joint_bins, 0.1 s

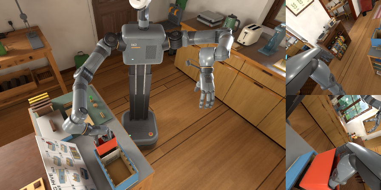R joints 48 46 -25 64 102 -89 -105, 652 -253 229, 30 23 -93, -40 91 10, 49, tips 14 -3 124, 27 83 125, 6 44 75, -13 40 66. L joints 78 93 -60 106 -94 68 -144, 557 252 443, 0 0 -100, -100 0 0, 96, tips 17 13 122, 29 -106 123, 6 -107 125, -18 -107 121. Torso joints 823. Base. Camera 1123 -123 1088, -68 9 -73, 9 100 3

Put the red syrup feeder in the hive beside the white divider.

127 128 127 130 127 130 128 175 128 128 128 128 128 128 128 128 128 128 128 128 128 128 128 128 128 128 128 255 128 128 128 128 128 128 128 128 128 128 128 128 128 128 128 128
